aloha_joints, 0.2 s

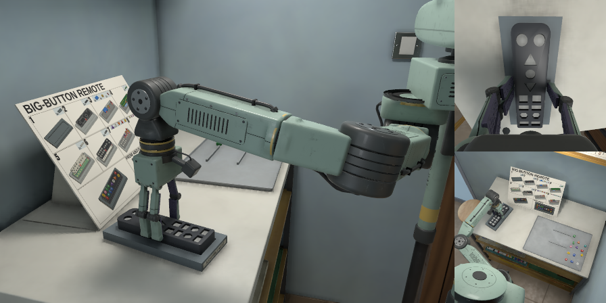R joints -73 100 82 87 -100 -99 -2, 711 267 47, -1 0 -100, -23 -97 0, 64. Torso joints 597. Camera 444 846 419, 22 -92 -34, -97 -23 0
[-1.279, 1.751, 1.431, 1.523, -1.749, -1.724, -0.040, 0.53, 0.597]

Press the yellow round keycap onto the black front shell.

[-1.278, 1.751, 1.432, 1.522, -1.749, -1.725, -0.040, 0.60, 0.597]
